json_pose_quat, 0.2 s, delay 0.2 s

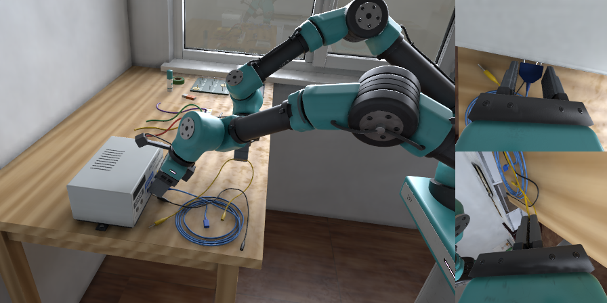R 687 -92 78, 1 78 -62, 3 -62 -78, 2. L 883 41 54, 53 1 -85, -1 -100 -2, 45. Camera 683 738 586, 4 -86 -51, -99 -9 6
{"right": {"position": [0.687, -0.092, 0.078], "rotation": [0.436, -0.900, -0.012, -0.009], "gripper": 0.002}, "left": {"position": [0.883, 0.041, 0.054], "rotation": [0.007, -0.962, 0.008, -0.273], "gripper": 0.045}}

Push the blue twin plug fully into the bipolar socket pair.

{"right": {"gripper": 0.000}, "left": {"position": [0.881, 0.042, 0.050], "rotation": [0.004, -0.962, 0.015, -0.273]}}
